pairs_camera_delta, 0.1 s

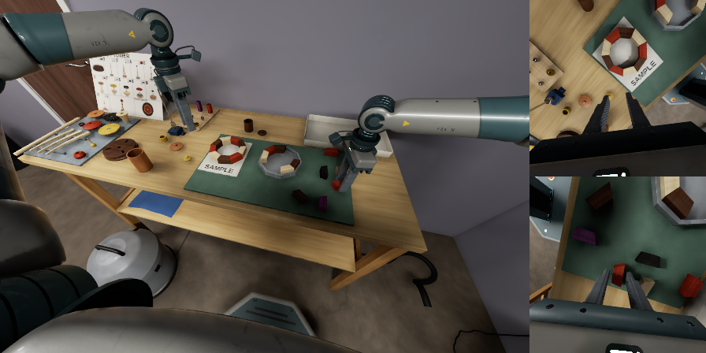R 268 23 615, 0 66 75, 5 -75 66, 39. L -266 -183 618, 0 66 75, 61 59 -53, 39. Camera 519, 0 -66 -75

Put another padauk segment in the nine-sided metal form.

R: position x=+1 y=+1 z=+0 rotation rx=+0.4 ry=+0.0 rz=+0.0 grip=-39 | L: position x=+0 y=+0 z=+0 rotation rx=+0.0 ry=-0.1 rz=+0.1
